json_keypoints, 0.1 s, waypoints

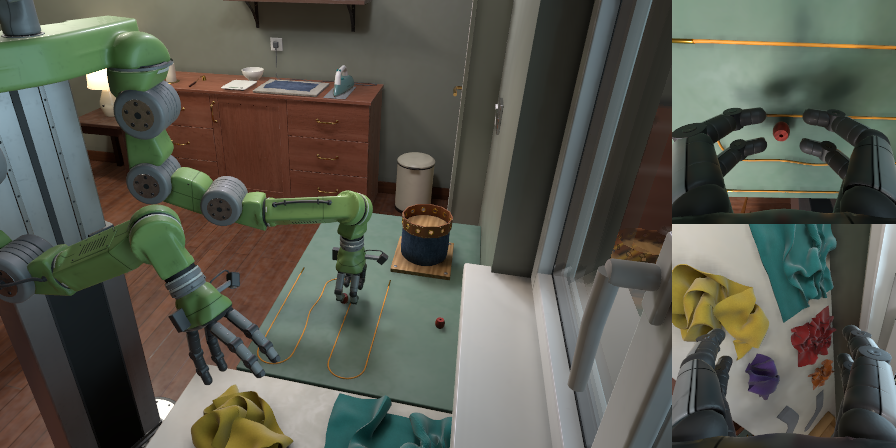R 559 -81 1028, 57 0 -82, 82 0 57, 126, tips 18 -74 147, 18 74 147, -18 74 147, -18 -74 147. L 485 409 831, 0 0 -100, 30 -95 0, 36, tips 18 26 131, 18 -26 131, -18 -26 130, -18 26 130. Base. Camera 1019 -508 1638, -47 74 -49, 85 53 0
{"right": {"points": [490.5, -81.2, 1126.6, 499.2, -81.2, 986.3, 619.0, -81.3, 1069.9], "thumb": [18.4, -74.0, 146.6], "index": [18.4, 73.9, 146.6], "middle": [-18.4, 73.9, 146.6], "ring": [-18.4, -73.8, 146.7]}, "left": {"points": [485.0, 409.3, 951.1, 493.8, 382.9, 831.1, 476.9, 435.7, 831.0], "thumb": [18.4, 25.7, 130.7], "index": [18.4, -25.8, 130.8], "middle": [-18.4, -26.3, 130.3], "ring": [-18.4, 25.8, 130.4]}, "base": [0.0, 0.0, 0.000]}

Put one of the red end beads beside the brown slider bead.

{"right": {"points": [490.1, -81.9, 1126.7, 498.9, -81.1, 986.5, 618.7, -81.5, 1070.1], "thumb": [18.4, -73.8, 146.7], "index": [18.4, 73.6, 146.7], "middle": [-18.4, 73.6, 146.7], "ring": [-18.4, -73.6, 146.7]}, "left": {"points": [481.5, 411.5, 935.3, 491.8, 385.4, 815.3, 475.0, 438.1, 815.2], "thumb": [18.4, 25.8, 130.8], "index": [18.4, -25.9, 130.7], "middle": [-18.4, -26.4, 130.2], "ring": [-18.4, 24.9, 130.2]}, "base": [-0.4, -0.1, 0.000]}
